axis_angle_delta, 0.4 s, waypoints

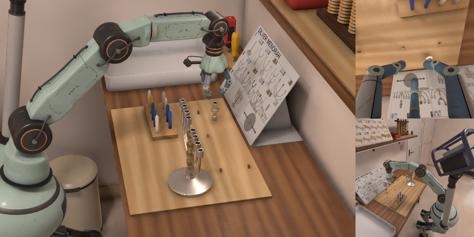R 587 87 165, -1 0 -100, 65 76 0, 44, tips 0 -30 146, 26 15 146, -26 15 146. Base. Camera 27 -1601 1201, 21 81 -54, 97 -25 0

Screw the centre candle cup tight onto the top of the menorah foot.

position: 2.9 5.3 -6.5; rotation: 0.00 -0.01 1.00 17.1; gripper: 4.4; thumb: 0.0 0.0 0.0; index: 0.0 0.0 0.0; middle: 0.0 0.0 0.0
